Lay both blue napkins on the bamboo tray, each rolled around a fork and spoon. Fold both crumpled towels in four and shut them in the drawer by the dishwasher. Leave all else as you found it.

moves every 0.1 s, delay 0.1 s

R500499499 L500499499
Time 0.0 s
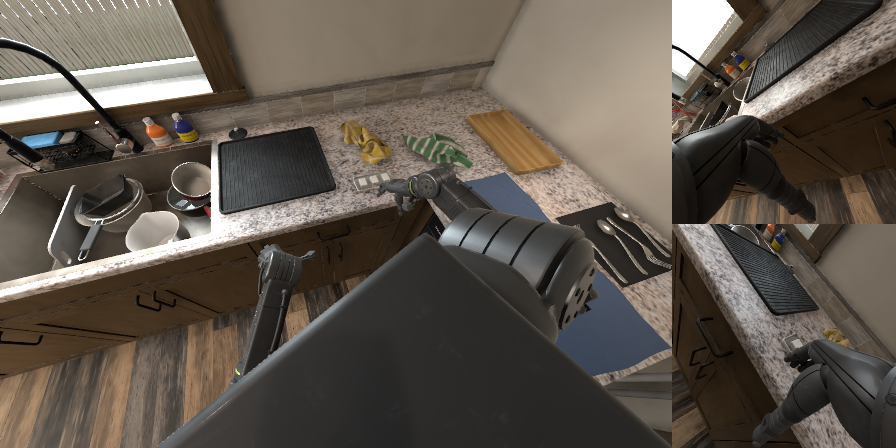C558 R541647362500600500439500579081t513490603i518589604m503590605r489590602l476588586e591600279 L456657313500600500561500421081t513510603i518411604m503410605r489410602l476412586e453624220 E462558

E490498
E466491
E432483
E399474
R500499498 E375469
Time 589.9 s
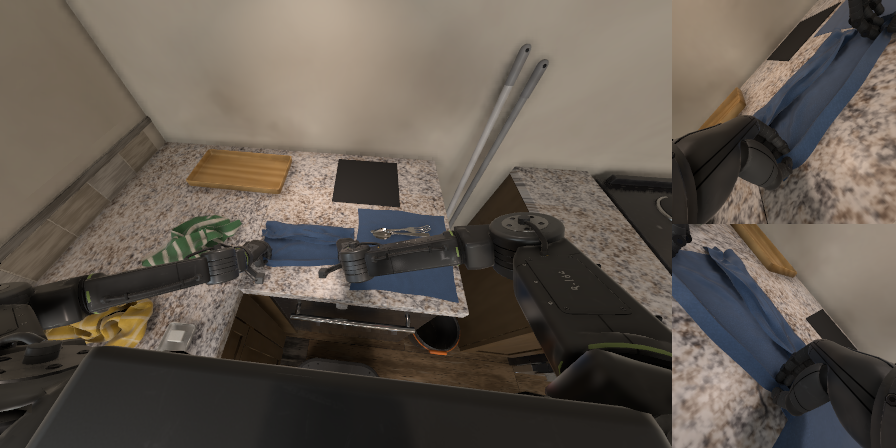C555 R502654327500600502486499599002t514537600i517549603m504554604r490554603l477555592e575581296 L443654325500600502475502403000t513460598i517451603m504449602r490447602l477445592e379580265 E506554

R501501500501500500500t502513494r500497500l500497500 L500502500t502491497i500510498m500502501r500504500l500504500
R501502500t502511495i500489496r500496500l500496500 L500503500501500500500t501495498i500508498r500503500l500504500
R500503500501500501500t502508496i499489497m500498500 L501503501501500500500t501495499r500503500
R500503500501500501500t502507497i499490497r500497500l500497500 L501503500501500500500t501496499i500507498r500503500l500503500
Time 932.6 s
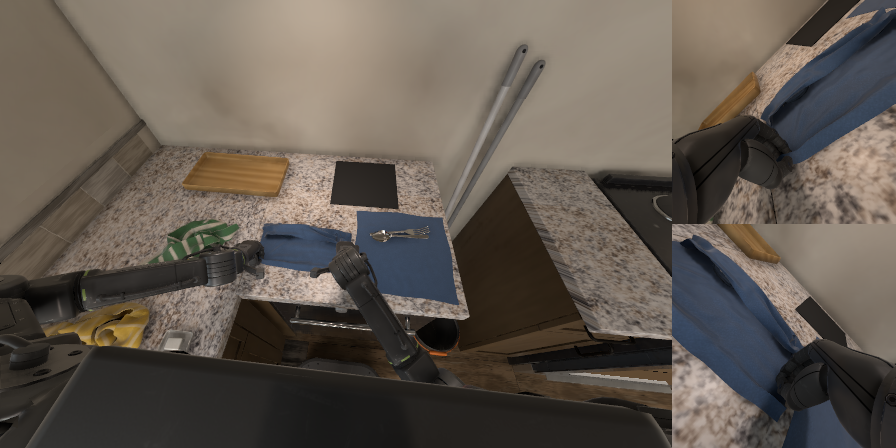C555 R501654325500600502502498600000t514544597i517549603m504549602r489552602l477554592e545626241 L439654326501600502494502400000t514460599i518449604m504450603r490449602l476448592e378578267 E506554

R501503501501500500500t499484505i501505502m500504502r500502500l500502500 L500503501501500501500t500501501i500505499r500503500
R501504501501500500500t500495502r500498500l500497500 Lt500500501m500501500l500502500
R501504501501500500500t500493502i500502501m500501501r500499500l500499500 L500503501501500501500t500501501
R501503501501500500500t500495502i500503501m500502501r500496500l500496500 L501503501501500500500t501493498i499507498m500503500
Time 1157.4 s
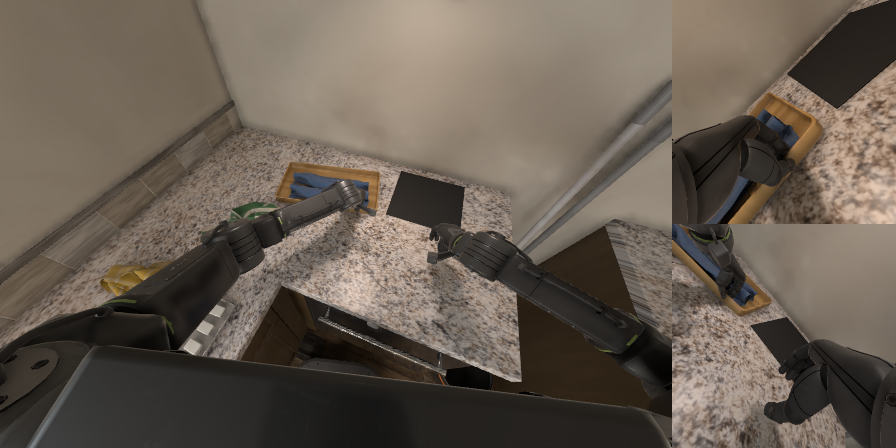C555 R563631324501600509510491599039t512514605i518566605m503565605r490566602l477568592e615587244 L515651374502600505463505407000t515463602i517451605m504453604r489455602l476453592e447595303 E506554

L483499512
L483499512500503500500t499475485
L484499512500503500500
L484499513500503500500
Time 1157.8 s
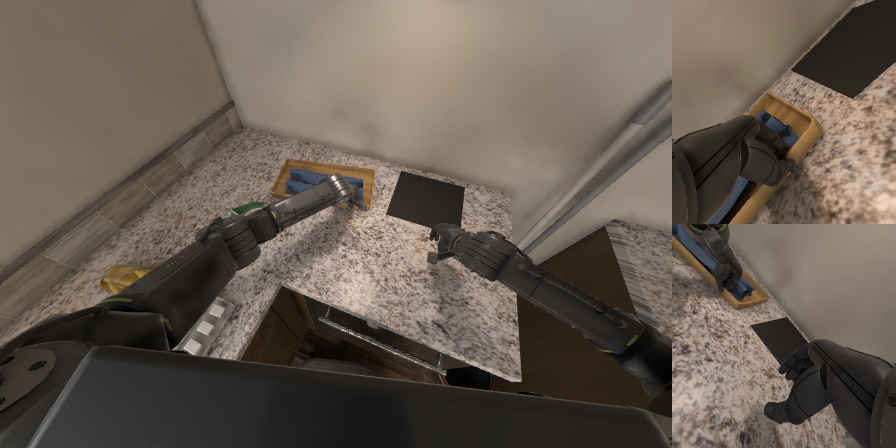C555 R563631324501600509510491599039t512514605i518566605m503565605r490566602l477568592e615587244 L509651378502600504460505408000t515463602i517451605m504453604r489456602l476453592e445593304 E506554

L483499513500502500500
L483499512500502500500
L483499512500503500500
L484499511500503500500t498475485i499520490r500503499
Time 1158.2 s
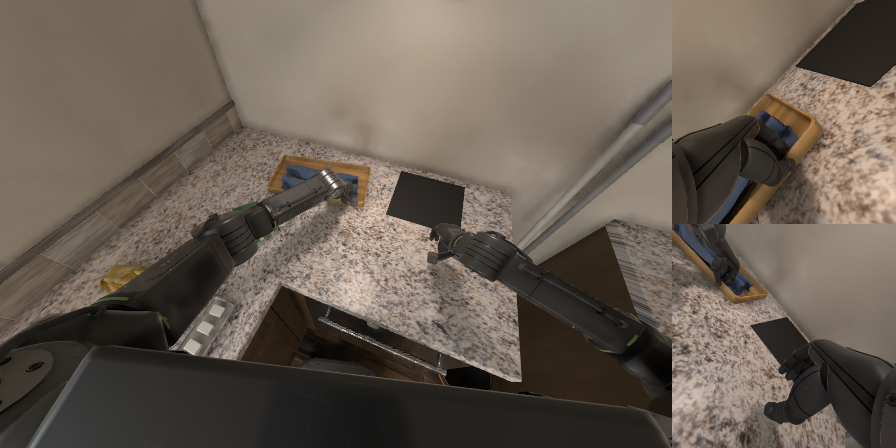C555 R563631324501600509510491599039t512514605i518566605m503565605r490566602l477568592e615587244 L504651382502600504457505410000t515463602i517451605m504453604r489456602l476453592e443592305 E506554

L485499511
L487499510500502500500
L489499507t497475485i498519490r501501500
L491499505
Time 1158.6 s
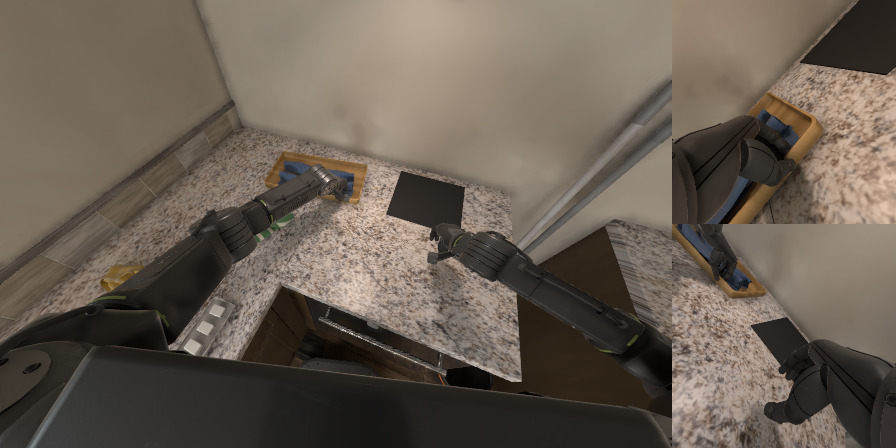C555 R563631324501600509510491599039t512514605i518566605m503565605r490566602l477568592e615587244 L500651386502600504455505411000t515463602i519451605m504453604r489456602l476453592e443590306 E506554

L494499502500501500500
hold
hold
L499499499
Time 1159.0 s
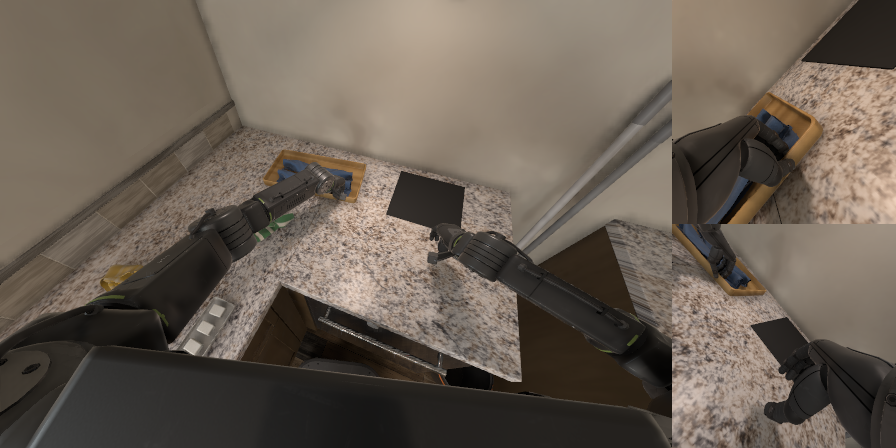C555 R563631324501600509510491599039t512514605i518566605m503565605r490566602l477568592e615587244 L498651388502600504454504411000t514463602i517451605m504453604r490455603l476453592e443590307 E506554

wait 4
R499499499
Re501503502 Le498500503
R499498499e501506503 L499498499e495504503
Re502510504 Le493509504
Re502513504 Lt497476486m500507496r500503499e492513503
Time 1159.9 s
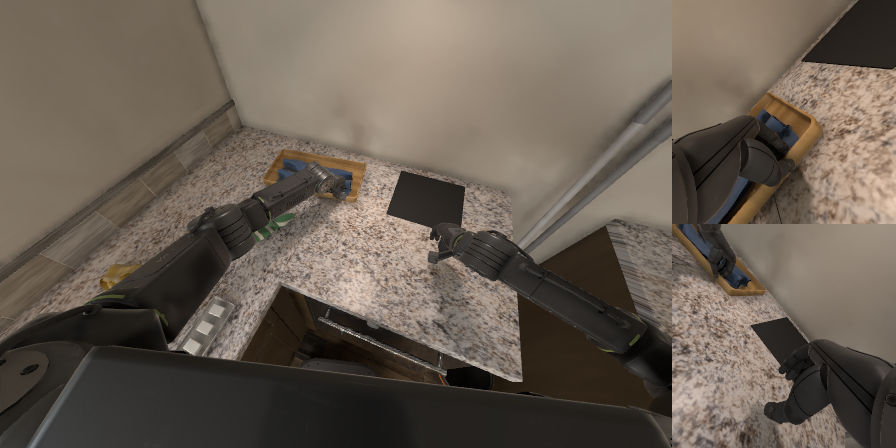C555 R563630324501600509510491599039t512514605i518566605m503565605r490566602l477568592e615587244 L498650388502600504454505411000t514463602i517451605m504453604r490455603l476453592e442589307 E506554

Re503515505 Le492515504
Re503516505 Le492515504
Re502516505 L499499498r500501499e493515504
R499499499e502515505 Le494513503
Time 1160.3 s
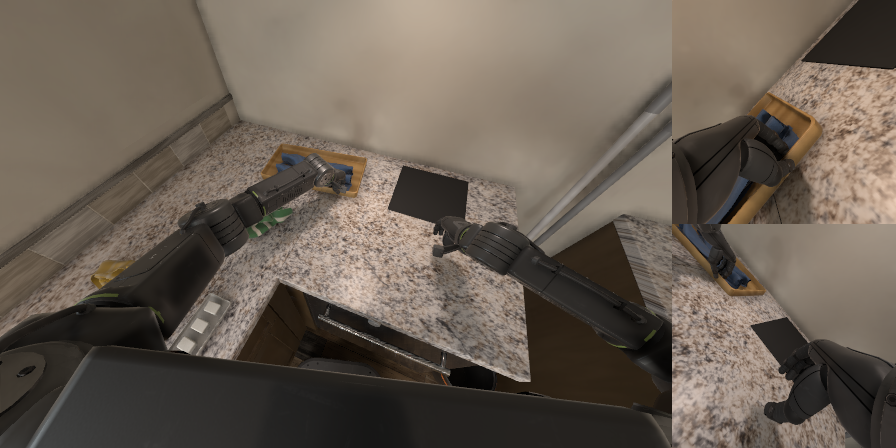C555 R563623324501600509510491599039t512514605i518566605m503565605r490566602l477568592e616584245 L498643388502600504454505411000t514463602i517451605m503453604r489455603l476453592e439586308 E506554

R499500499e501513505 Le496511503
Re500510504 Li500520490r501504498
hold
hold
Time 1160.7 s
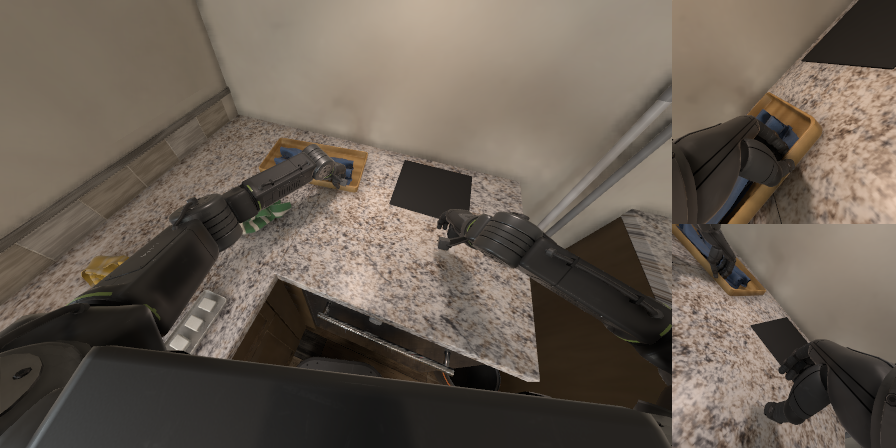C555 R563616324501600509510491599039t512514605i518566605m503565605r490566602l477568592e617582246 L498637387502600504454505411000t513463602i517451605m503453604r489455602l476453592e437584309 E506554

hold
hold
L497499500
L494499502500501500500
L489499506500502500500
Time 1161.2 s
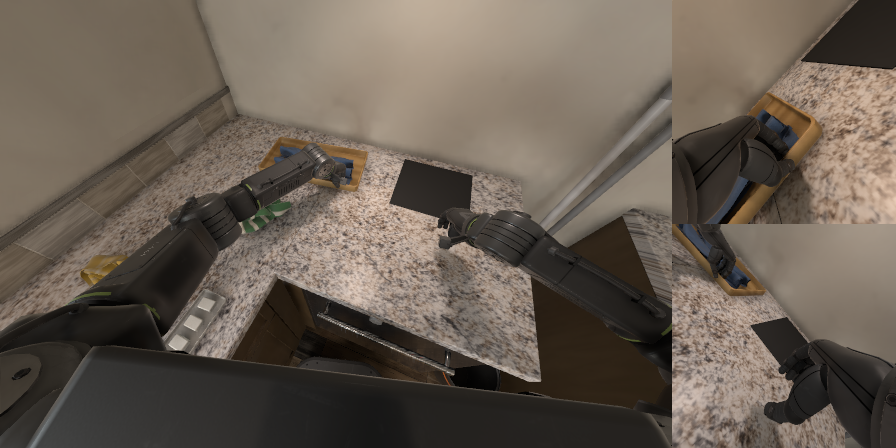C555 R563616324501600509510491599039t512514605i518566605m503565605r490566602l477568592e617582246 L498636388502600504454504411000t513463602i516451605m503453604r490455602l476453592e437584309 E506554

L486499508500503500500
L485499509500504500500
L484499509501504500500
L484499509501504500500
